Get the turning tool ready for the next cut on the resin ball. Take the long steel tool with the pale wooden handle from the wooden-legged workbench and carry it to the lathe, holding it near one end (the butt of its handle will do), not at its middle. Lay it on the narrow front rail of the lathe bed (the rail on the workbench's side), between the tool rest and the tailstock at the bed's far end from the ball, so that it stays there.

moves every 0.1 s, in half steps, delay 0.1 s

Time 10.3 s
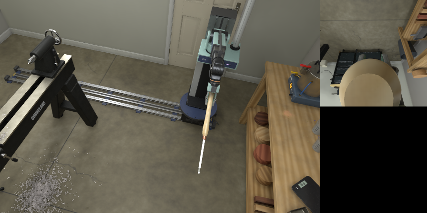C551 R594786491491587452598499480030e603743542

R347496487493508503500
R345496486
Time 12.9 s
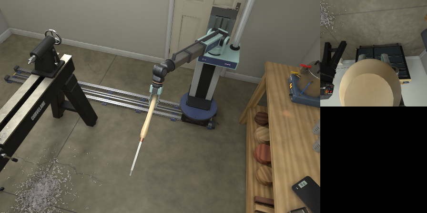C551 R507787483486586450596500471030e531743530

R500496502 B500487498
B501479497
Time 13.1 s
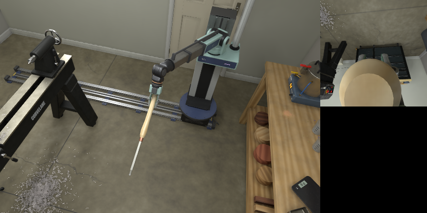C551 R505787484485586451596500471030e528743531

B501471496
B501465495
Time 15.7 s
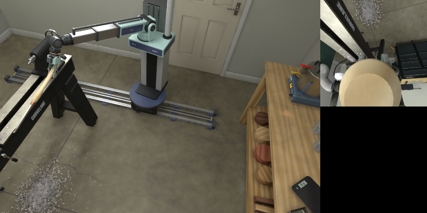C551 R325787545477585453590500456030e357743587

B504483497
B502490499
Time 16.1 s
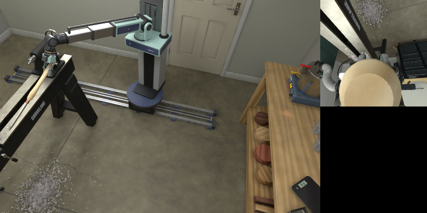C551 R319787546477585453589500455030e351743589

R500496500
hold
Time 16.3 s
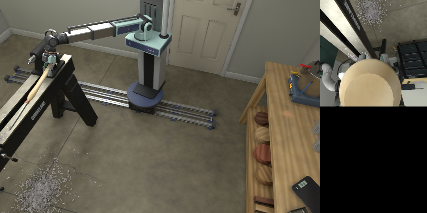C551 R320787546477585453590500455030e351743589

hold
hold
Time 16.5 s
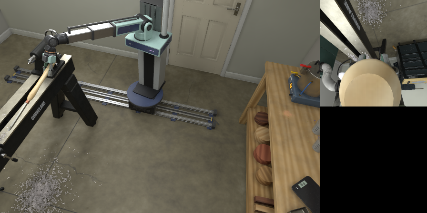C551 R319787546477585453589500455030e351743589

hold
R485504503
R466514506493500504500
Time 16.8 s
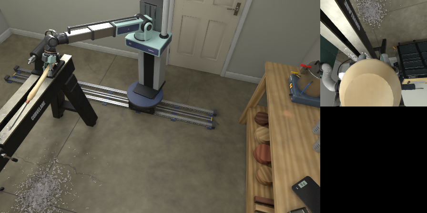C551 R319787546477585453590500455030e351743589

R434530509491500504500
R411546512490502506500
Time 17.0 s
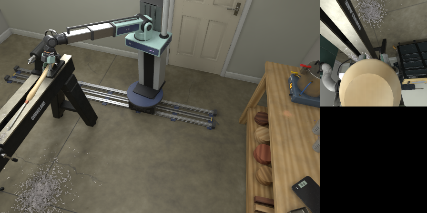C551 R315789547477585453590500456030e347745590

R407568511490502506500
R417588511
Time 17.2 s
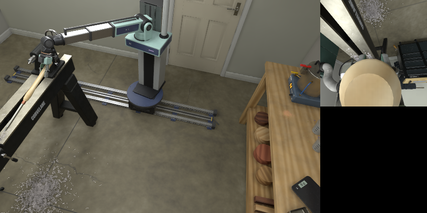C551 R307794548476584452589500455030e340749590

R444594510493502504500
R471590510
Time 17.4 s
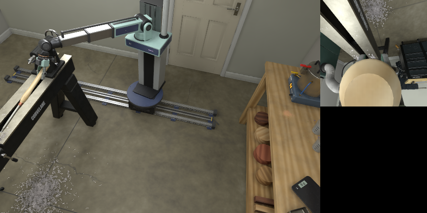C551 R301802548476584452589500455030e335756591

R492584515498500501500
R507582522505500497500
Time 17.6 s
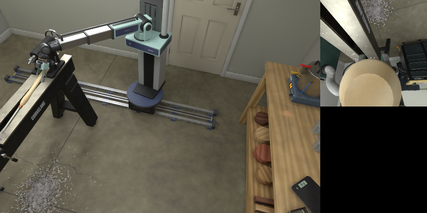C551 R300809549475584452589500455030e334763592

R512584526516500492500
R516584528532500485500
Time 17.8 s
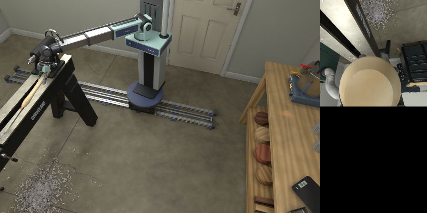C551 R301816551476585453589500455031e334768592

R514580526544500478500
R511572521549500475500
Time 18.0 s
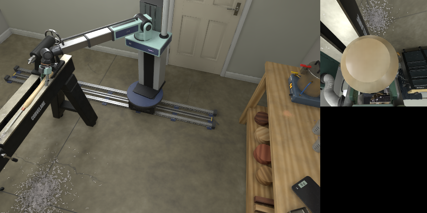C551 R302823553481591463589500455031e333771589

R506566520549498475500
R497564522549496477500
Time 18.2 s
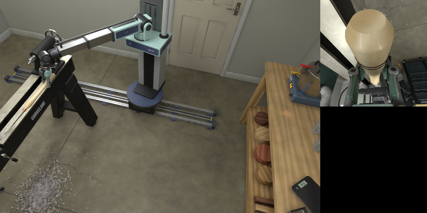C551 R303828555487596475589500455031e330773584

R475564529548490480500
R448564539547484484500
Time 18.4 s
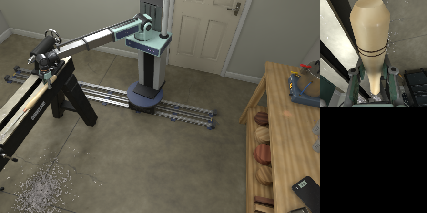C551 R302833557493599487590501456031e325777579

R415558546540476497500
R394552549531472509500
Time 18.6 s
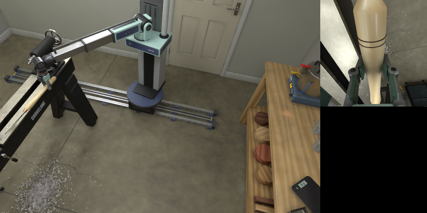C551 R296838560496600499592503462031e318781576

R395540543521474517500
R410528534514478518500
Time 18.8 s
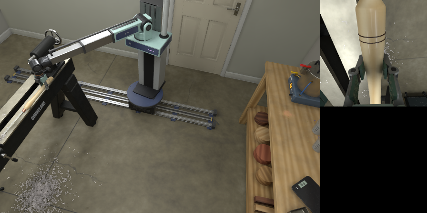C551 R287843564492600504595509470031e312784576

R437522522509486514500
R462520512
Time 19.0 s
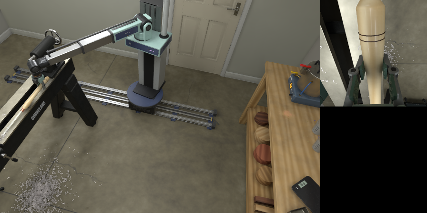C551 R281844566487599506596514476031e308786577

R482516506503498505500
hold
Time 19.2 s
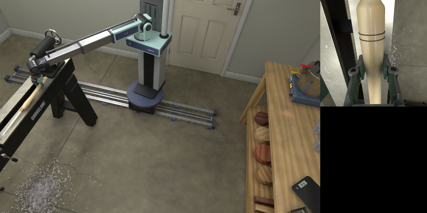C551 R279846566486599507596515477030e307788577

R498502501504502501500
R500500502504502499500
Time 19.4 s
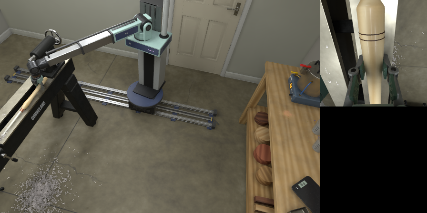C551 R279847567485599507596516478030e307789577

hold
R500498500504502499500
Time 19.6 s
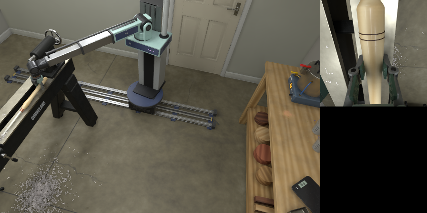C551 R279847567486599508596516478030e307789577

hold
hold
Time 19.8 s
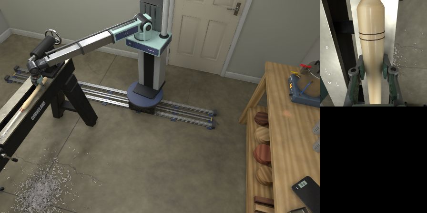C551 R279847567486599509596516478030e307789576

R500498500502502499500
hold
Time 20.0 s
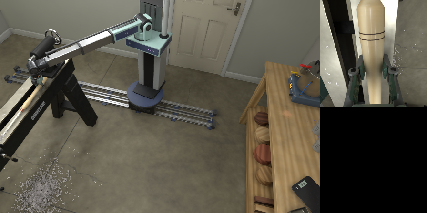C551 R279847567486599509596516478030e307789576

hold
hold
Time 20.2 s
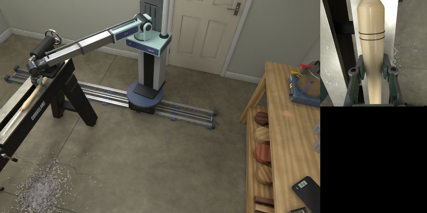C551 R279847567486599510596515478030e307789576

R500500500500500500521
hold
hold
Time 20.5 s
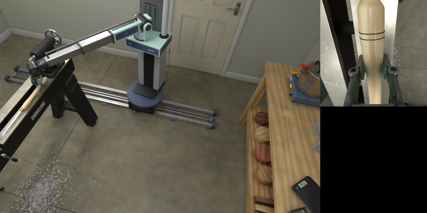C551 R279847567486599509596515478037e307789576

hold
hold
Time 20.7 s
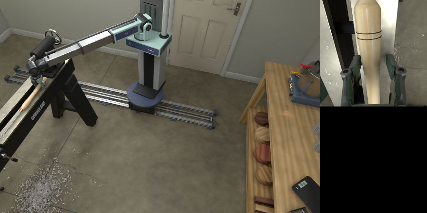C551 R279847567486599509596515478051e307789576

hold
R502492499
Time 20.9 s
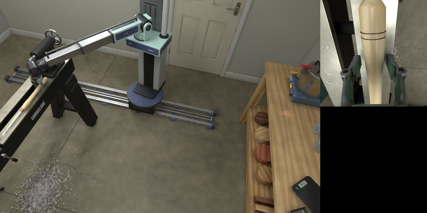C551 R279847567486599509596515478051e307789576

R505476497
R510448494
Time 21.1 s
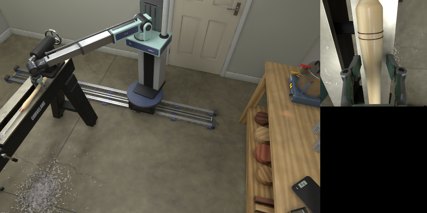C551 R279846567486599510596515478051e307788576

R519418490
R541408481
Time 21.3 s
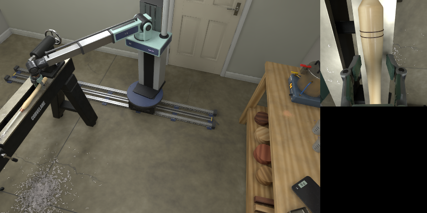C551 R280842566486599509596516478052e308783575

R575414470
R604436461
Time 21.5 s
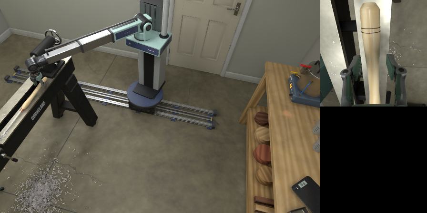C551 R283834565486599509596516478051e312776574

R617454458
R608470462
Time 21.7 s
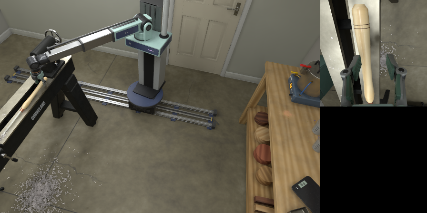C551 R291829561486599509596516478051e321772571

R587480469
R558488479
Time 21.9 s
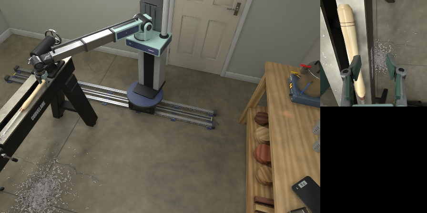C551 R300827558486599510596516478051e328771569

hold
hold
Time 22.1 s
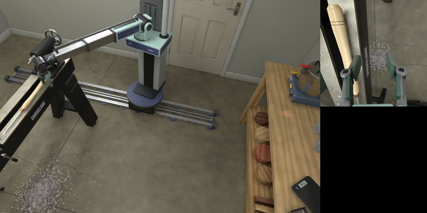C551 R305826557486599510596516478051e332770568

hold
hold
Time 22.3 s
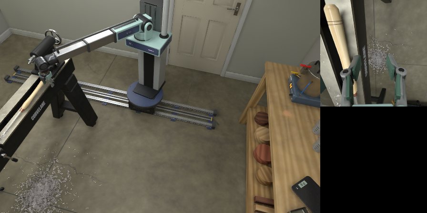C551 R305826557486599510596516478051e332770568

hold
hold
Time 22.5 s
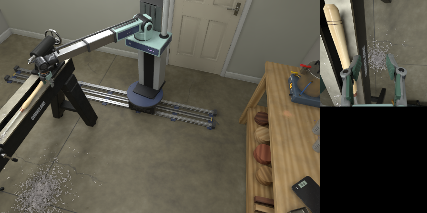C551 R305826556486599510596516478051e332770568

hold
hold
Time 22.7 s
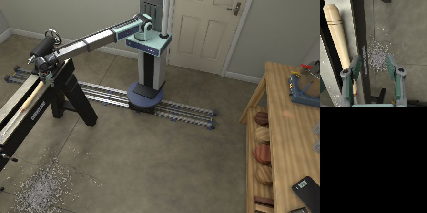C551 R305826556486599510596515478051e332770568

hold
hold
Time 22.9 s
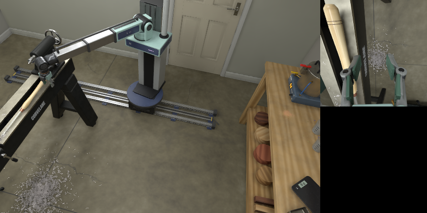C551 R305826556486599510596515478051e332770568

hold
hold
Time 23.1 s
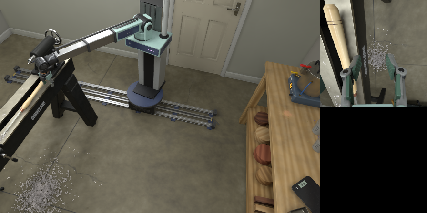C551 R305826556486599509596515478051e332770568

done
